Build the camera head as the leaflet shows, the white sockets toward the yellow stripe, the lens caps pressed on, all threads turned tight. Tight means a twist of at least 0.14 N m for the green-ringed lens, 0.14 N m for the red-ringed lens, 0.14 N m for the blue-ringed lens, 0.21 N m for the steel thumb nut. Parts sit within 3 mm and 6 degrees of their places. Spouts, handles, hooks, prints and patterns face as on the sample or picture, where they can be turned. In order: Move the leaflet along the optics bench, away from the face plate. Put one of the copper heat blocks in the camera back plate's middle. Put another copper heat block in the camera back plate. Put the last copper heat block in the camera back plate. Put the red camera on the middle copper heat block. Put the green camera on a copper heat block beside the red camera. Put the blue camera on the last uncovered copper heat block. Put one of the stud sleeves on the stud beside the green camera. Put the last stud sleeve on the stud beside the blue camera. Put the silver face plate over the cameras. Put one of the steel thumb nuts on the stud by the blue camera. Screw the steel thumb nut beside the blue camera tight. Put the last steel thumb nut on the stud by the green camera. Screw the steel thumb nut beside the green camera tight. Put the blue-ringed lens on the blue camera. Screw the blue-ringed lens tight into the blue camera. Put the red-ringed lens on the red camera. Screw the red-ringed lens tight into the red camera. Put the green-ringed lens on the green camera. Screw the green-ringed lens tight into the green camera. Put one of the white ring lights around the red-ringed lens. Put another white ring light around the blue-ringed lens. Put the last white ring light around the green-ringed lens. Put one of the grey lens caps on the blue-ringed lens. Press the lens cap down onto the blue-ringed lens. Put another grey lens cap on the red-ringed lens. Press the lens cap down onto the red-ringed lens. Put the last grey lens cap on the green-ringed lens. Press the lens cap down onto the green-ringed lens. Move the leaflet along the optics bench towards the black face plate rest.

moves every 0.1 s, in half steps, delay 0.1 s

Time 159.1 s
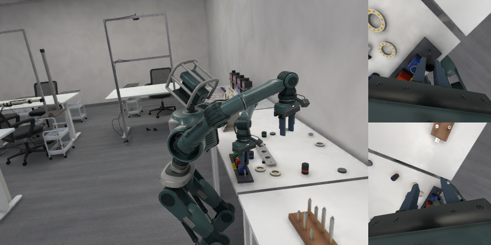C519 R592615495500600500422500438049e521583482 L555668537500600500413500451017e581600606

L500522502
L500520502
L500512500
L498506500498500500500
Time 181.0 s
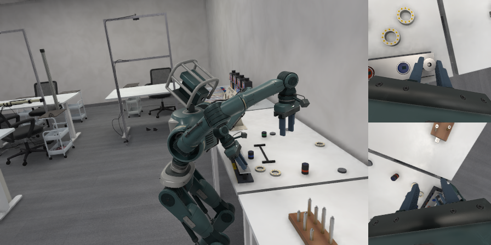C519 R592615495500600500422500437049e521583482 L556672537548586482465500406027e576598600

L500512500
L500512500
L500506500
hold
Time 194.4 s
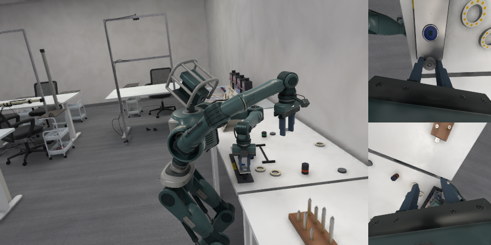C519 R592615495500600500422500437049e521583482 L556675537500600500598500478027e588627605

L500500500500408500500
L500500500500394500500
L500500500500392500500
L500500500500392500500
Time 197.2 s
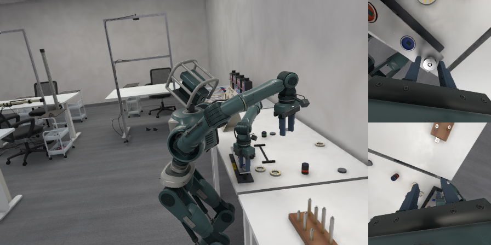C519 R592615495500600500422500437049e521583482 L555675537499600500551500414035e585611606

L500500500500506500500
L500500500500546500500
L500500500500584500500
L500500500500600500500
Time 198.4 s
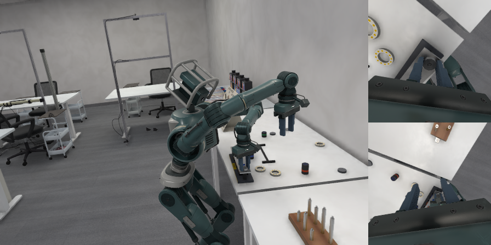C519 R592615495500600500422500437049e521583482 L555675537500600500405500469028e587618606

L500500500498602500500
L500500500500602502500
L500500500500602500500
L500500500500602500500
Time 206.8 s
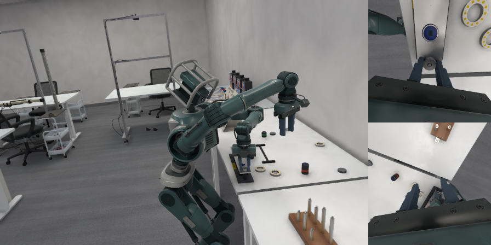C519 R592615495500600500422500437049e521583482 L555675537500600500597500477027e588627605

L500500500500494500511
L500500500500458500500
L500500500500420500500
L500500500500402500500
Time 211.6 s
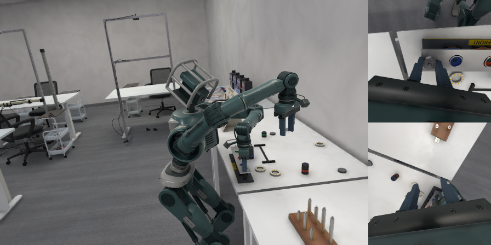C519 R592615495500600500422500437049e521583482 L556676537500600500540500591027e587625605

L498500500498560502500
L498500500498542500500
L500500500500528500500
L500500500500516500500
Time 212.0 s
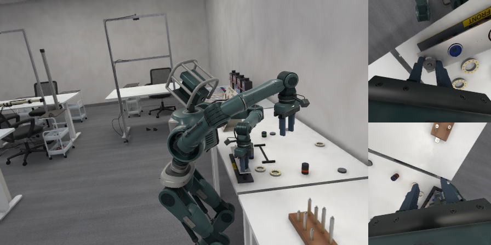C519 R592615496500600500422500437049e521583482 L555676537500600500568500574028e588626605

hold
L500500500500504500500
hold
hold
L500500500500502500511
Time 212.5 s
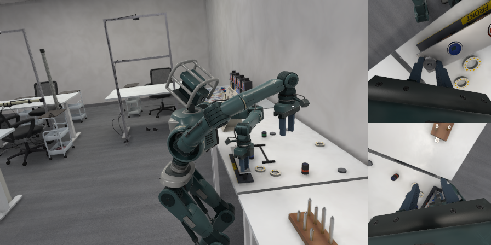C519 R592615495500600500422500437049e521583482 L555676537500600500569500572028e588626605

hold
hold
hold
L500496502
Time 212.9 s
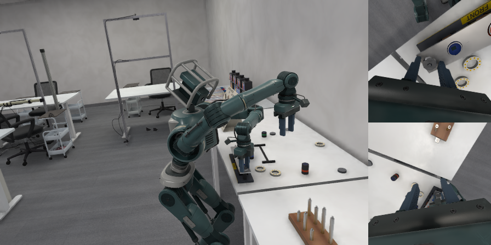C519 R592615495500600500422500437049e521583482 L555676537500600500570500572039e588626605

L505480507500492500500
L513462518502480500506
L527466540504460499500
L541478560504442499500
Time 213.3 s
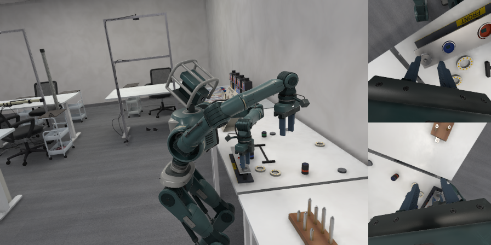C519 R592615495500600500422500437049e521583482 L559670542500600501557499582039e589622610

L548486569504434497500
L550488569506434497500
L548492569506434497500
L548492569505434495500
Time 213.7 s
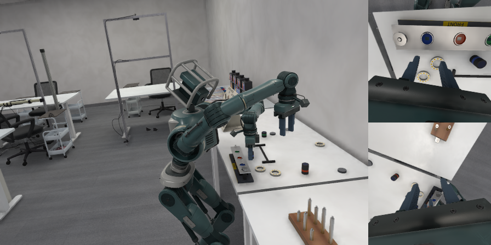C519 R592615495500600500422500437049e521583482 L568667555500600504516496599045e593621622

L550492571505434495500
L548494571503434495500
L548496569503434495500
L548494569505434493500
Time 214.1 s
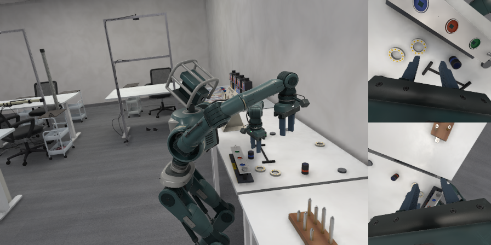C519 R592615495500600500422500437049e521583482 L579666571501600506466494594045e595619638

L548494569505434493500
L548496569505434493500
L550496571505434491500
L550496571505434491500e484492562
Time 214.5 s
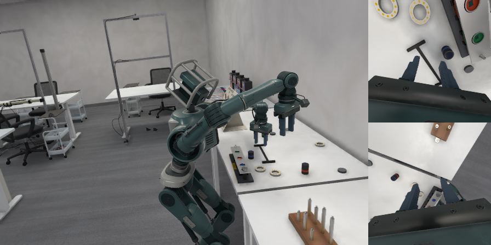C519 R592615495500600500422500437049e521583482 L592664588502599511420495559045e593618657

L548498569503434491500e482492560
L548498569502434489500
L548498569504434489500
L548500569504434489500
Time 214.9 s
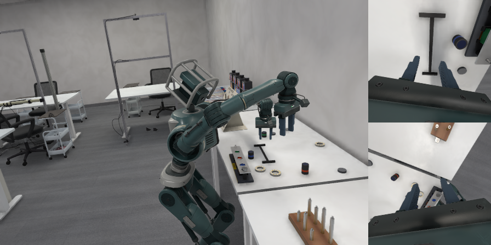C519 R592615496500600500422500437049e520582482 L601664602503599513402500518045e590617667

L550500569504436489500
L550498571502436488500
L550500571502436488500
L548500569504434487500
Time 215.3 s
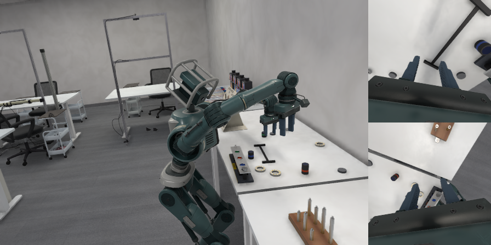C519 R592615495500600500422500437049e520583482 L614664620503599517408509463045e584619680

L548502569504434485500
L550502569502436486500
L548502569502436486500e484500523
L548504569504436485500e485496519
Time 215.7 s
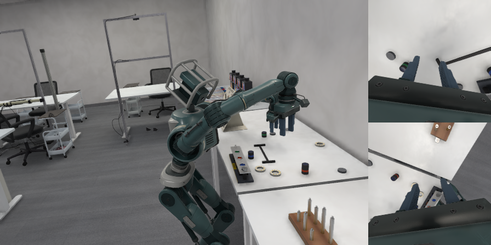C519 R592615495500600500422500437049e520583482 L623664633504598520434517427045e581620684

L550504569503436483500
L550504571503436483500
L548506571501436484500
L548506569501436482500
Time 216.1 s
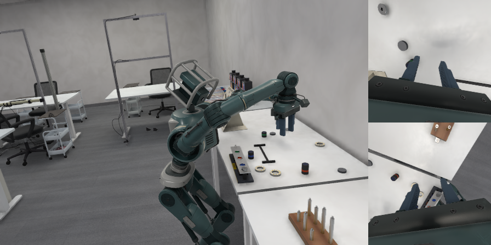C519 R592615495500600500422500438049e521583482 L636665651504597524486524404045e578620689

L548508569503436481500
L548510569503438481500
L550512569501438482500
L550512569501436480500
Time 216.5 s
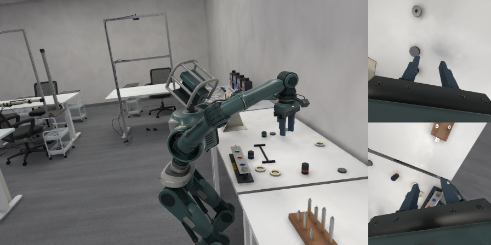C519 R592615495500600500422500437049e521583482 L647667666505596527537523410045e579622688

L548516567503436479500
L548518567503438479500
L547524565502438477500
L545530561500438478500
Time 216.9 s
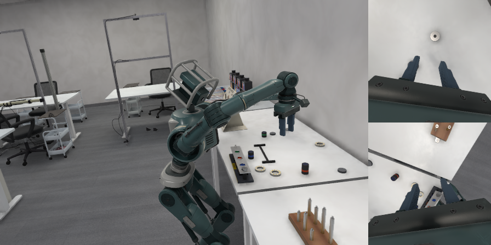C519 R592615495500600500422500437049e521583482 L657672681506595531578515439045e582624685

L542536554501444480500
L534538543501450482500
L521534527502464486500
L510526512500478490500
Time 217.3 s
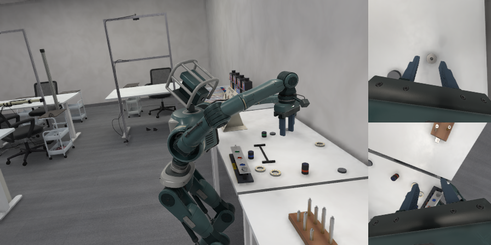C519 R592615495500600500422500437049e521583482 L664679691506594533596504471045e585627680

L505516503501486494500
L502510500501492496500
hold
hold
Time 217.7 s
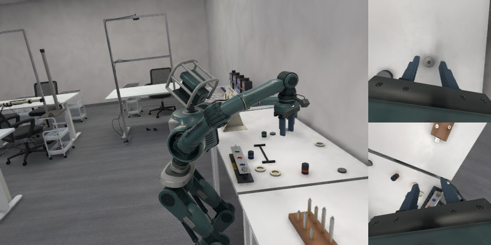C519 R592615495500600500422500438049e521583482 L665682692507594534598500480045e586629679

hold
L502520498
L501538496
L502536498
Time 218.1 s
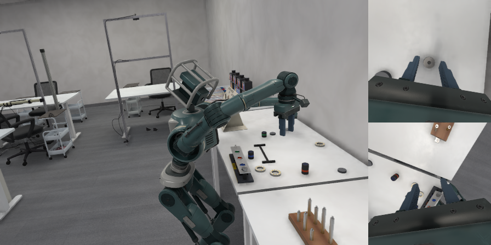C519 R592615495500600500422500438049e521583482 L665685691507594534598500480045e586630679

L502524500
L500516500
L500510498
L500506500
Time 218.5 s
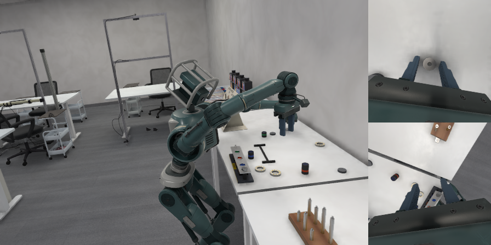C519 R592615495500600500422500437049e521583482 L665690691507594534598500480045e587633678

L500502500
hold
L500500500500500500460
L500500500500500500460
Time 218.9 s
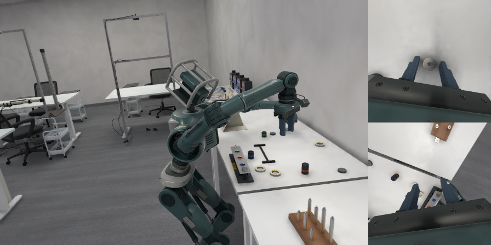C519 R592615495500600500422500437049e521583482 L665691691507594534598500480045e587633678

L500500500500500500460
L500500500500500500467
hold
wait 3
L500472500500502500500
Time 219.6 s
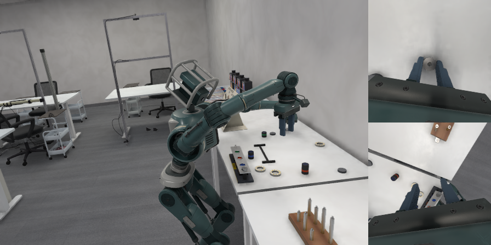C519 R592615495500600500422500437049e521583482 L665691691507594534598500480029e587633678

L499440496500504500500
L494416489498506500500e492456512
L488406480498510500500
L481404469500512500500
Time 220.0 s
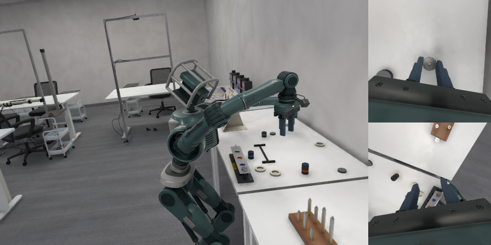C519 R592615495500600500422500438049e521583482 L664677689509594533597500476029e584625681

L474412456500512502500
L468424443500512502500
L460434434500510500500
L455446424500510500500
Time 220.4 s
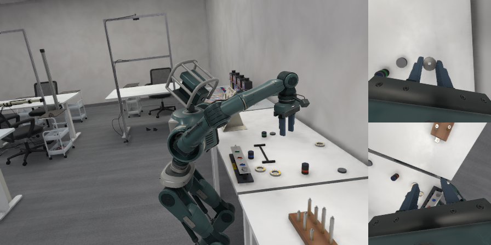C519 R592615495500600500422500438049e521583482 L658658679512594532594500467029e581618685

L452458419498512502500
L451470415498512502500
L449482413500510500500
L452494417500510500500
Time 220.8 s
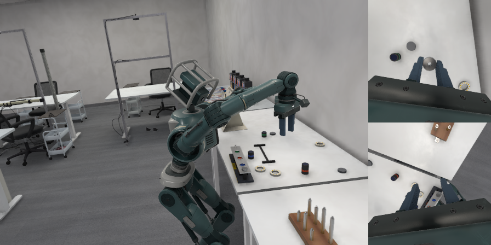C519 R592615495500600500422500437049e521583482 L649650663514594531591500460029e580616686

L457502426500510502500e503486491
L471510446e501480492
L483512468498504500500e501492496
L491512485
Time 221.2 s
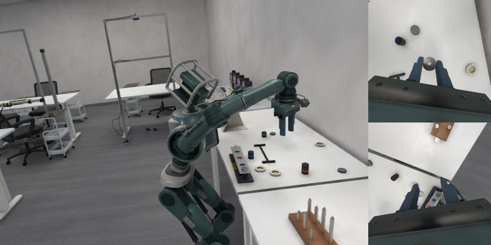C519 R592615495500600500422500437049e521583482 L640650648516594531589500454029e580613684

L497510494
L499506496
hold
L500500500
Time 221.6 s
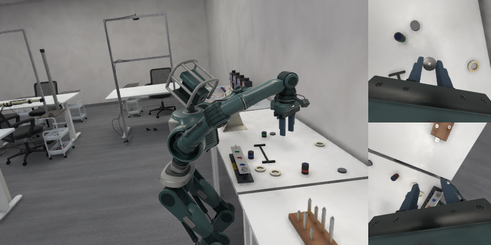C519 R592615495500600500422500437049e521583482 L638652646516594530588500453029e580614685

hold
B500500501
B497499509
B492498525
B487497541
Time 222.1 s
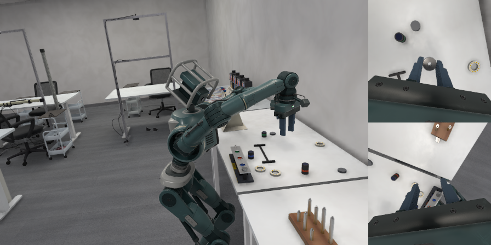C519 R592615496500600500423500437049e521583482 L637652647516594530589500454029e579614685

B484496554
B482495562
B480494565
B481494563
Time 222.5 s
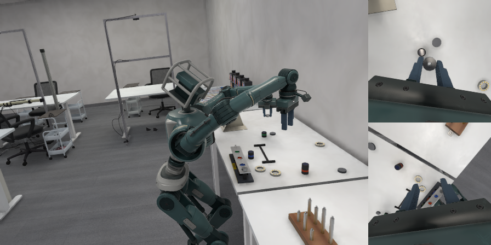C519 R599615517500600500435500424049e533583491 L616652673510594532595500470029e548614702

B483495556
B487497544
B492498528
B497499511
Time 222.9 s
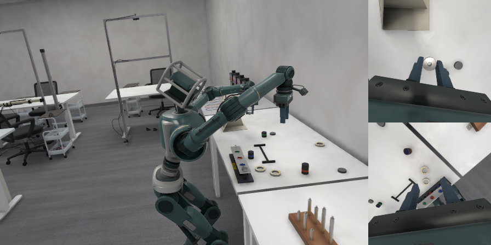C519 R602615535500600499448499415049e540583498 L594652692506594534599499486029e525614709

hold
hold
hold
hold
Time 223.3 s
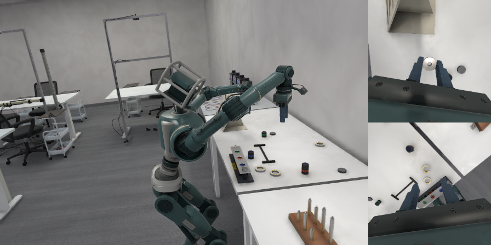C519 R602615535500600500449500414049e540583498 L593652693505594534599500486029e525614709

hold
L489494473500508500500
L477490445498518500500e496486499
L466494420496524503500e495478497
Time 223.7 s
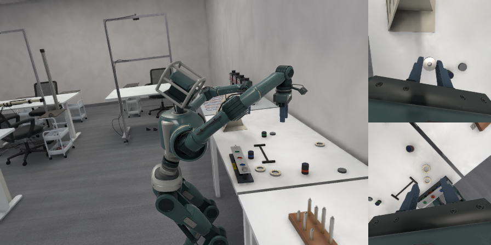C519 R602615536500600500449500414049e540583498 L592651689507594533598499482029e525614709

L460504405496526503500e501482494
L459512401496528503500
L459514401496530501500
L459516399498530500500
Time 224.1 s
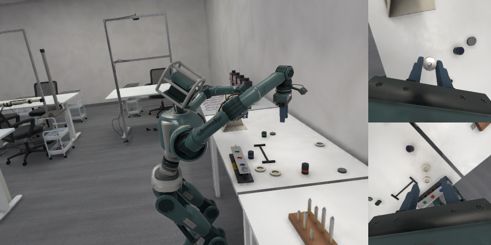C519 R602615535500600500449500414049e540583498 L583652668512595529593500462029e525610707

L457518400498530502500
L459518399498530500500
L459518401498530500500e538486461
L459520401500530500500e541482455
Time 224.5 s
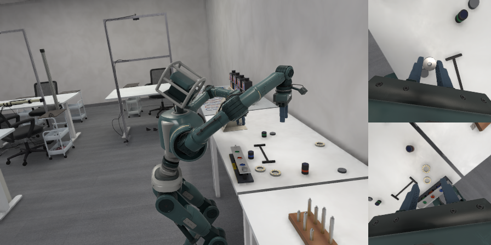C519 R602615536500600500449500414049e540583498 L572656643519595525580500439029e534608699

L459522401500530500500
L459524401500530500500
L459526403502528498500
L463526411502528498500
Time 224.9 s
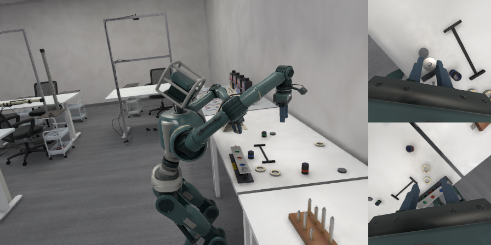C519 R602615536500600500449500414049e540583498 L563662621526594521564500423029e545605685

L466526420500526498500
L476522443500518498500
L486516464500510500500
L493512483500506500500
